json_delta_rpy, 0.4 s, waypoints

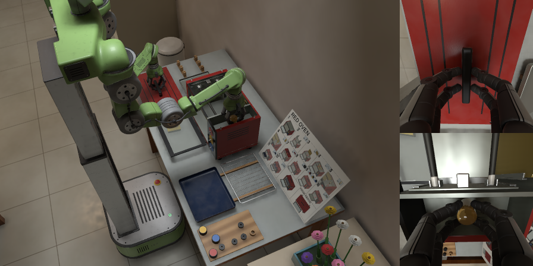R 533 -160 224, 0 0 -100, 100 1 0, 13, tips 19 -13 147, 18 16 146, -18 16 147, -18 -15 147. L 311 398 47, 0 0 -100, 100 0 0, 16, tips 19 16 147, 18 -16 147, -18 -17 146, -18 16 147. Base. Camera 30 -1133 1442, 21 60 -77, 93 -37 -5

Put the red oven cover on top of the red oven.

{"right": {"position": {"x": -0.2, "y": -0.1, "z": 6.1}, "rotation": {"roll": 0.1, "pitch": 0.0, "yaw": 0.0}, "grip": 0.23, "thumb": {"thumb_x": 0.0, "thumb_y": -11.1, "thumb_z": -0.7}, "index": {"index_x": 0.0, "index_y": 9.6, "index_z": -0.7}, "middle": {"middle_x": 0.0, "middle_y": 9.6, "middle_z": -0.7}, "ring": {"ring_x": 0.0, "ring_y": -9.9, "ring_z": -0.7}}, "left": {"position": {"x": -0.4, "y": -0.1, "z": -0.2}, "rotation": {"roll": 0.1, "pitch": 0.1, "yaw": 0.0}, "grip": 0.00, "thumb": {"thumb_x": 0.0, "thumb_y": -23.0, "thumb_z": -10.9}, "index": {"index_x": 0.0, "index_y": 29.2, "index_z": -14.5}, "middle": {"middle_x": 0.0, "middle_y": 28.5, "middle_z": -13.1}, "ring": {"ring_x": 0.0, "ring_y": -29.4, "ring_z": -14.8}}, "base": {"forward": -0.1, "left": -0.1, "turn_left": 0.0}}
